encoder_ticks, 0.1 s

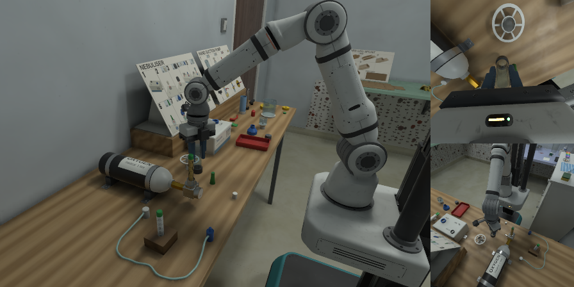R joints -18 23 105 0 52 -133, 542 153 101, 0 -1 -100, -49 -87 1, 29. Torso joints 379. Camera 192 828 532, 35 -82 -45, -91 -41 4
1846,2311,3241,2044,2644,538,29,379

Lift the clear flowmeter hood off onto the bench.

1847,2311,3248,2046,2631,557,0,379
